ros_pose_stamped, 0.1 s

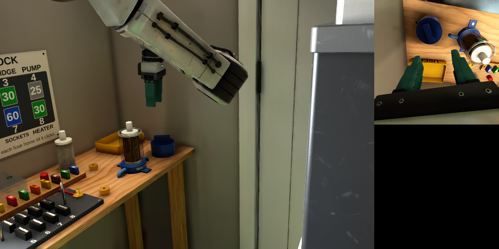R 511 -448 185, 8 2 -100, -28 96 -1, 53. Base. Camera -60 367 405, 47 -83 -29, -88 -48 -5
pose: {position: {x: 0.5109, y: -0.4484, z: 0.1853}, orientation: {x: -0.140, y: 0.989, z: 0.002, w: 0.040}}
gripper: {position: 0.0527}
base: {forward: 0.0000, left: 0.0000, turn_left: 0.000}

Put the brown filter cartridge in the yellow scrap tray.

pose: {position: {x: 0.5181, y: -0.3980, z: 0.1970}, orientation: {x: -0.096, y: 0.993, z: 0.007, w: 0.061}}
gripper: {position: 0.0457}
